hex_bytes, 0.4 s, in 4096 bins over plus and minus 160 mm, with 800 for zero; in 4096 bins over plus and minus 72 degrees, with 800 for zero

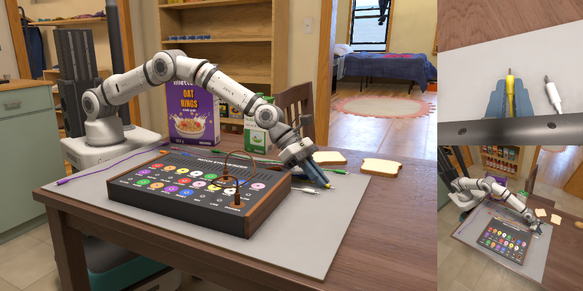R 258 368 823, 55 67 -49, -66 0 -75, 10. Base. Camera 392, -1 30 95, 100 3 0

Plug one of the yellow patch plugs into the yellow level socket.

8948735AF7F47E0864FEE800800800
